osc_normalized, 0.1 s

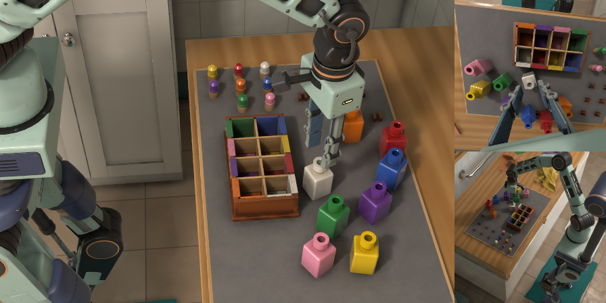R 551 -73 129, 0 0 -100, -36 93 0, 40. Base. Camera 333 -857 1037, 5 65 -76, 100 -8 0

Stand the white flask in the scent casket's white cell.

[-0.003, -0.006, -0.009, 0.000, 0.000, 0.000, 0.42, 0.000, 0.000, 0.000]
